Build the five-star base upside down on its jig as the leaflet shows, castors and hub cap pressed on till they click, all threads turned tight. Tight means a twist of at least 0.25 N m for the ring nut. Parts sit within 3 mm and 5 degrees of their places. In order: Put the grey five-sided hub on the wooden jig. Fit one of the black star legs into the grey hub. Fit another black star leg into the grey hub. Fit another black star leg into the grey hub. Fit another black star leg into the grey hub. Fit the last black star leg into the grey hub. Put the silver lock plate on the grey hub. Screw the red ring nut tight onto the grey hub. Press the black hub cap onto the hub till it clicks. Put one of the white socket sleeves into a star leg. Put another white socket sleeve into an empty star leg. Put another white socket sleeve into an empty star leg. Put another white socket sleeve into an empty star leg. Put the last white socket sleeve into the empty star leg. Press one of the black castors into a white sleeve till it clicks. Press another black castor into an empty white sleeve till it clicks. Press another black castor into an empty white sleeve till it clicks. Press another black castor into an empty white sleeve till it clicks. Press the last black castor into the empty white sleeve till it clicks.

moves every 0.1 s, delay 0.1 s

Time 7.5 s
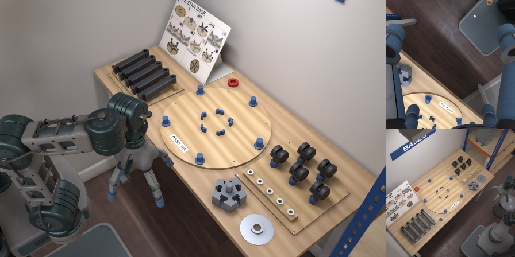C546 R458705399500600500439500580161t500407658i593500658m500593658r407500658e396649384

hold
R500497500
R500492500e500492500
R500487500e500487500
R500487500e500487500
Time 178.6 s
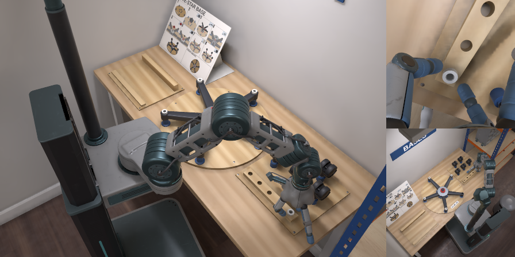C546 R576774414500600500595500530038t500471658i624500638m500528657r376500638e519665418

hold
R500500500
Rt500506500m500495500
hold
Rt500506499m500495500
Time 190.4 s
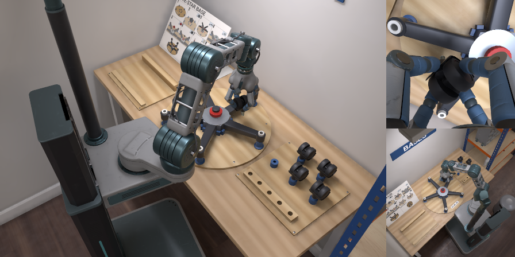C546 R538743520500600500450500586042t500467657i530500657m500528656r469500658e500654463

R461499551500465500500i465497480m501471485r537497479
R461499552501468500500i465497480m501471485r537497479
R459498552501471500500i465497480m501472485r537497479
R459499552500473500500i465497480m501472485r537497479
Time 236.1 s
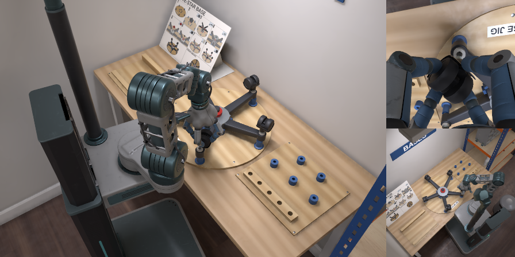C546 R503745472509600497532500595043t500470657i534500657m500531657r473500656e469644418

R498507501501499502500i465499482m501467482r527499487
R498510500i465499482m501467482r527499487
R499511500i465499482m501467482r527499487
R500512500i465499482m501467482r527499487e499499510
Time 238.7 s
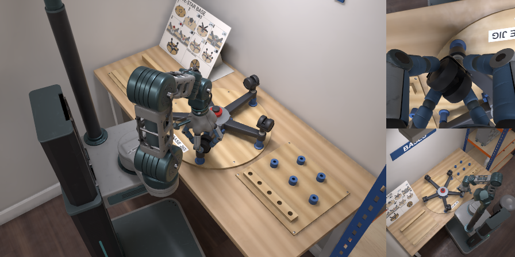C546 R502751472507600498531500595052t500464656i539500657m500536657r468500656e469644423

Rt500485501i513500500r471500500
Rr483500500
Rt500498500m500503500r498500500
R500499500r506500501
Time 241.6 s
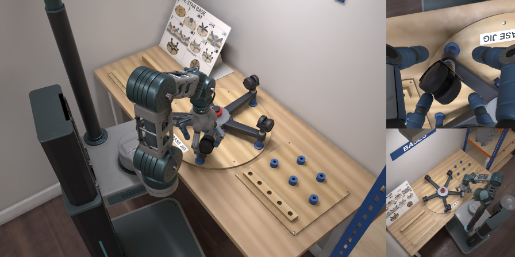C546 R500750474501600500531500595090t500445657i554500657m500554657r445500658e469644422

R494500501
R494500500
R495500500r501500500
R496500501
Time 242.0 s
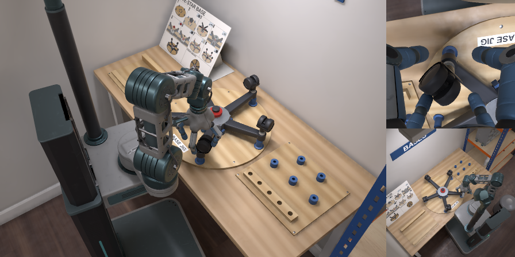C546 R497750474501600500531500595090t500445657i554500657m500554657r445500658e468644421

R497500501
Rr502500500
hold
hold
R500500501
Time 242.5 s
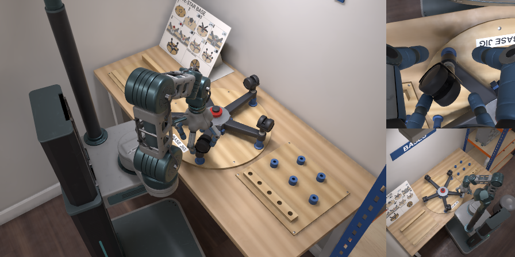C546 R497750474501600500531500595090t500445657i554500657m500554657r445500658e468644421

R500498502
R500492501
R501483501r502500499
R502471501500501500500r501500499
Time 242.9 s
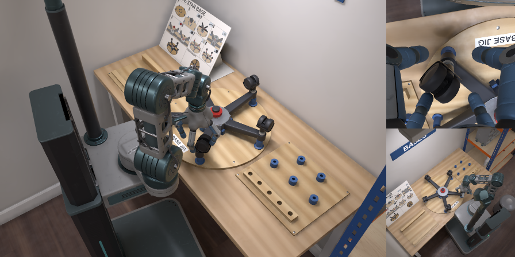C546 R497747475501600500531500595090t500445657i554500657m500554657r446500658e468644421

R508463502500503500500r499500500
R526466508500505501500
R546475514500507501500
R559485517499507500500
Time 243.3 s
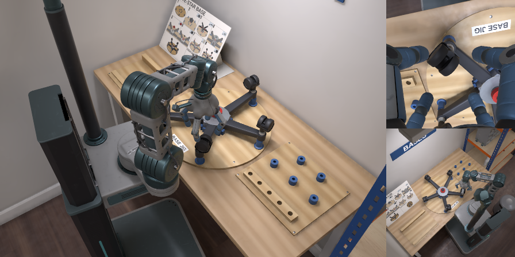C546 R504733477500600501536499593090t500445657i554500657m500554657r446500657e466644418

R561490518499505499500
R561493518500504499500
R562496518500505499500
R562501518500506499500
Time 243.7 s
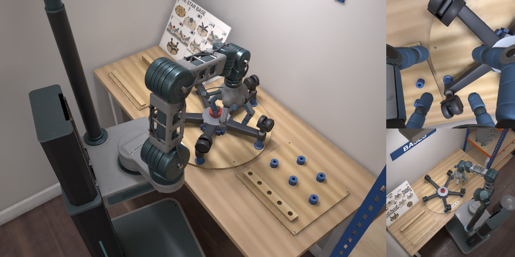C546 R529729484499600500543500590090t500445657i554500657m500554657r445500657e479645431

R561507518500506499500e542515532
R557519517500506499500e542519530
R550530514500506499500e540521527
R536537510
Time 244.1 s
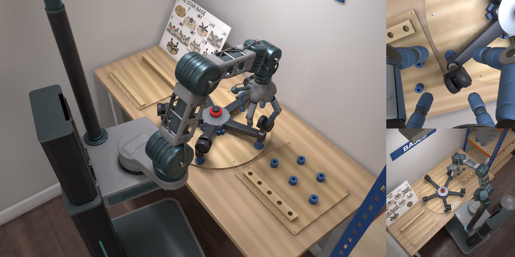C546 R553734491499600500550501586090t500445657i554500657m500554657r445500657e497651445

R521539506
R509531503
R503521501
R499511499
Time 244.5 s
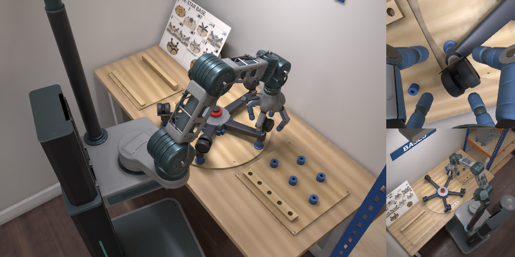C546 R561748494499600500552500585090t500445657i554500657m500554657r445500657e508657452

R497504496
R496500495
R495500495
R495500495
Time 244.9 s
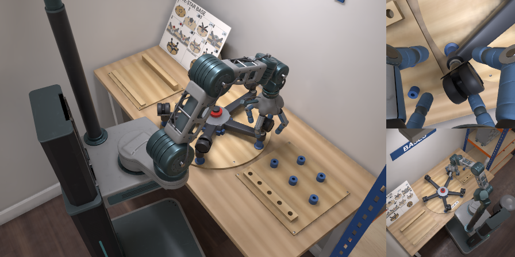C546 R560749492500600500552500585091t500445657i554500657m500555657r445500657e507657451

R496500495
hold
R499500499m500499500
hold
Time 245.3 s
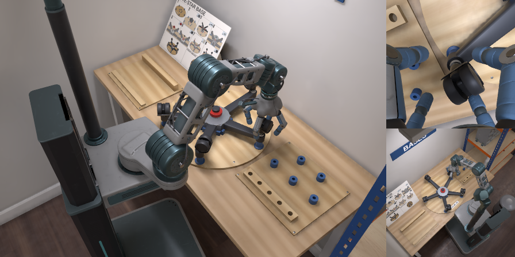C546 R559750491500600500552500585091t500445657i554500657m500555657r445500657e506656450

hold
hold
R500492500m500498500
R500482500m500498501
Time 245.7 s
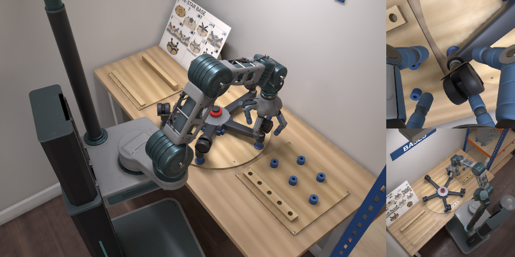C546 R559749491500600500552500585091t500445657i554500657m500555657r445500657e506656450

R500470501500498500500
R498463504500493500500m500500501
R492465520500484500500m500501499
R484475538500476500500m500501499
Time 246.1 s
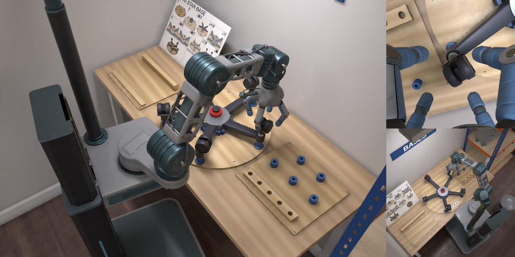C546 R558736492500600500546499589090t500445657i554500657m500554658r445500657e503653448

R479489552499474500500
R479500558499476500500
R484506560500477500500e508511537
R490507562500476500500e511516542
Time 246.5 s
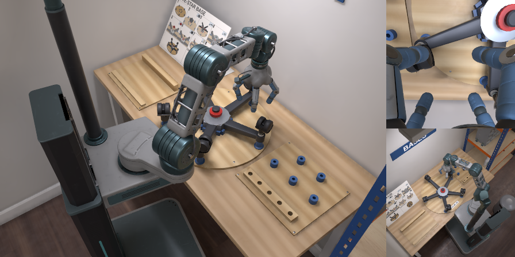C546 R550732514500600500511500599090t500445657i554500657m500555657r445500657e503653458

R499507562500475500500e515519547
R508508562501475500500e519522549
R514512560501476500500
R517517555501478500500
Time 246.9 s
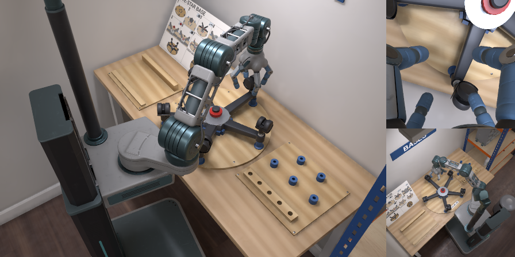C546 R551736540500600500475500597090t500445657i554500657m500555657r445500657e510661477

R514524543501483499500
R511529529501489499500
R507526514501495499500
R504519505
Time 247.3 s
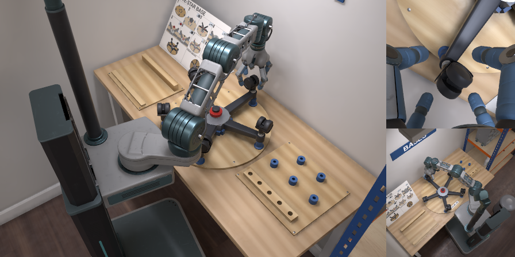C546 R556746556499600500454500589090t500445657i554500657m500555657r445500657e516672495

R503510498
R503503495
R504500494
R504499494
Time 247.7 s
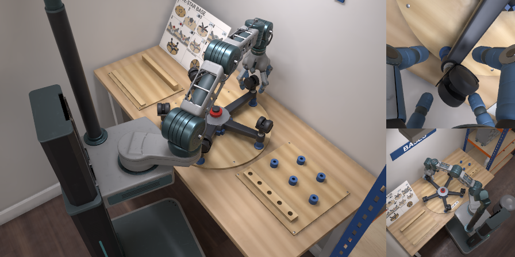C546 R557750556500600500454500589090t500445657i554500657m500555657r445500657e517674496

R504499494
R504500494
R503500496
Rm500499500
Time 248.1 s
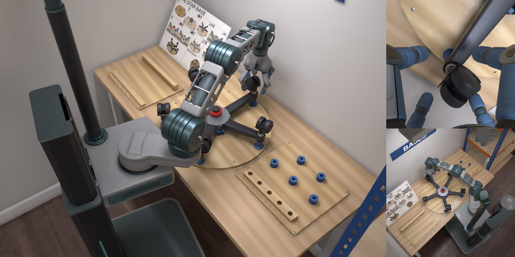C546 R559750553500600500454500589091t500445657i554500657m500555657r445500657e518673494

hold
hold
R500492500m500498501
R500482500500499500500
R500472500500497500500
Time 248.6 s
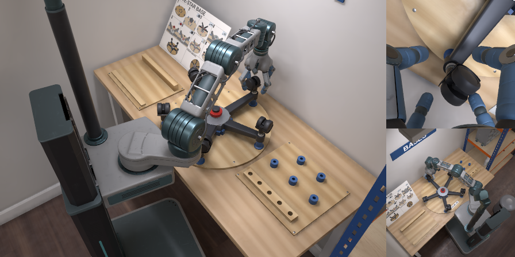C546 R559747553500600500454500589090t500445657i554500657m500555658r445500657e518673494

R497469501500492500500m500500499
R486475505500481500500m500501499
R472485509499471500500
R455492514499469500500e479494501
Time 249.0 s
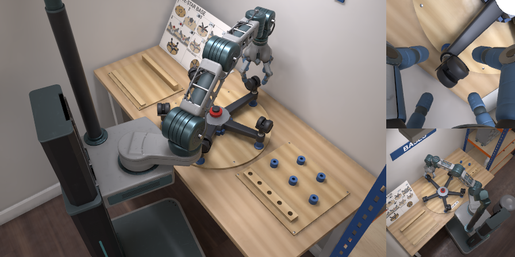C546 R555736554500600501437499578090t500445657i554500657m500554657r445500657e516669494

R444495518500471500500e476495501
R439496519500474500500e474494503
R439498520500476500500e474491506
R439502520500475500500e475493508
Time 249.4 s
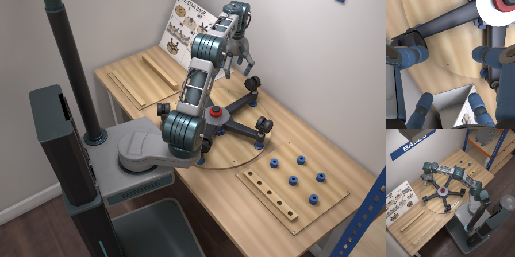C546 R532734562500600500411500546090t500445657i554500657m500555657r445500657e506666494

R439505519500471500500e476498509
R445510517500468501500
R453517515500469501500
R465525512500477500500
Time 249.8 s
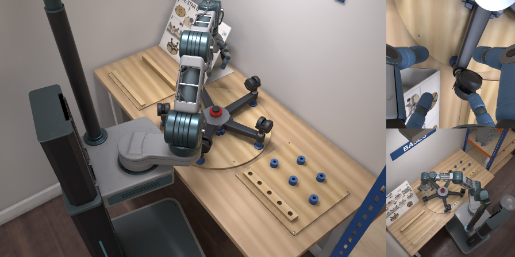C546 R508737570500600500400500505091t500445657i554500657m500555657r445500657e496665498

R474528508500487500500
R486525504500495500500
R496518502
R502509501
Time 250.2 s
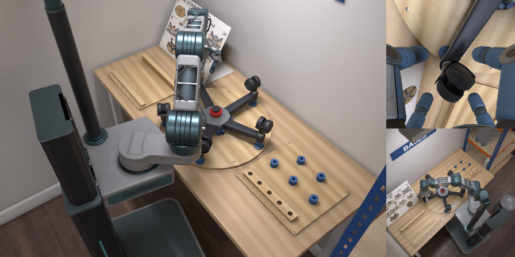C546 R498748573500600500401500487091t500445657i554500657m500555657r445500657e492667502

R504503502
R506500502
R506500502
R507500502
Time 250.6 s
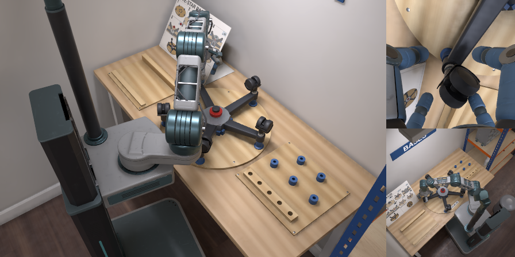C546 R500750574500600500401500487091t500445657i554500657m500555657r445500657e492669503

R506500502
hold
Rm500499501
Rm500498501
R501500500
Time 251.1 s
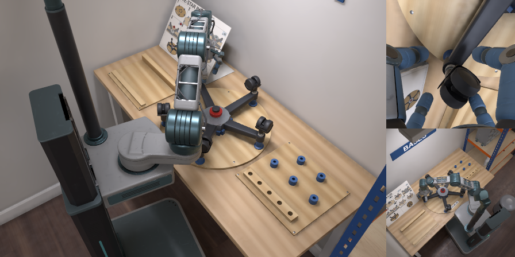C546 R502750574500600500401500487091t500445657i554500657m500555658r445500657e493669504

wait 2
R501499500
R501492500
R501483500500499500500m500498499
R500473500500496500500m500498499
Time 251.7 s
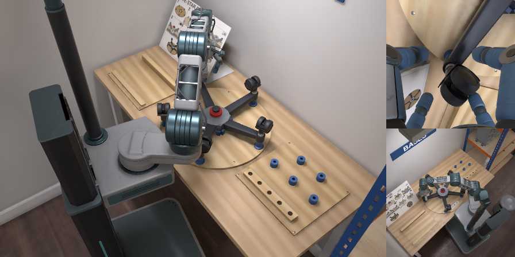C546 R502747574500600500401500487090t500445657i554500657m500555658r445500657e493669504

R498468498500492500500m500500499
R491475488500481500500m500501500
R483485476500472500500e493489476
R473491463500469500500
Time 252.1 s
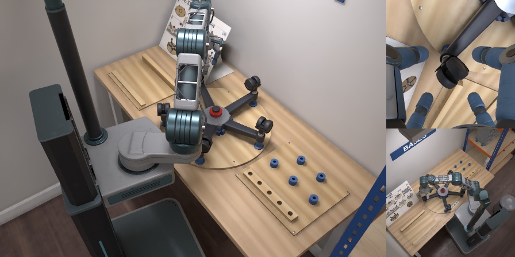C546 R500737571500600500405500468090t500445657i554500657m500554657r445500657e493664501

R466494453499470500500
R463496448499474500500
R463498447499476500500
R463501447500474501500
